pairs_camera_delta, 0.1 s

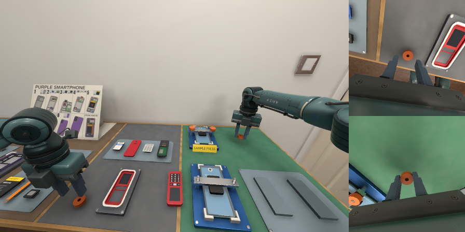R 330 97 578, 0 90 43, 88 20 -43, 28. L -283 208 324, 1 90 43, 100 1 -3, 41. Base. Camera 1208, 0 -90 -43

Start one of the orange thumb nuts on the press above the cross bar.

R: position x=+0 y=-5 z=-2 rotation rx=-0.1 ry=+0.0 rz=+0.0 grip=-28
